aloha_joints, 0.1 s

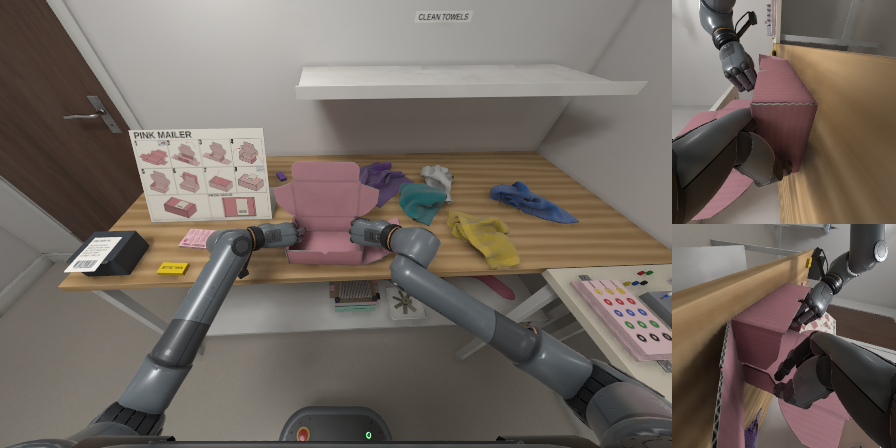R joints 16 45 -42 119 17 -33 -43, 588 -78 76, 87 -3 -49, 3 100 -2, 0, tips 16 37 123, 24 55 125, 6 45 64, -14 43 57. L joints 6 23 -12 111 59 -51 -89, 603 135 28, 76 -13 -63, 1 98 -18, 5, tips 13 -37 122, 25 -58 124, 6 -60 125, -14 -43 56. Torso joints 607. Base. Head 0 46. Camera 126 -1 563, 70 0 -72, 0 -100 0
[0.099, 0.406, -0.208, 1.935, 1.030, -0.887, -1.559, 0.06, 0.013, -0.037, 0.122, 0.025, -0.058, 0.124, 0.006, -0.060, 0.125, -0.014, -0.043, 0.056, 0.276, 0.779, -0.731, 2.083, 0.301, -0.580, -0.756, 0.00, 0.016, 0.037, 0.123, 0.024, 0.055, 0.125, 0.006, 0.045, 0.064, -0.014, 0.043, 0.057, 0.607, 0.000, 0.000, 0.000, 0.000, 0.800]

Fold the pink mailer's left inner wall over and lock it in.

[0.092, 0.401, -0.216, 1.903, 1.038, -0.865, -1.599, 0.00, 0.017, -0.046, 0.120, 0.024, -0.057, 0.123, 0.006, -0.053, 0.122, -0.013, -0.043, 0.057, 0.365, 0.903, -0.700, 2.139, 0.516, -0.637, -0.730, 0.13, 0.016, 0.024, 0.123, 0.025, 0.068, 0.125, 0.006, 0.044, 0.071, -0.014, 0.042, 0.062, 0.606, 0.000, 0.000, 0.000, -0.002, 0.801]
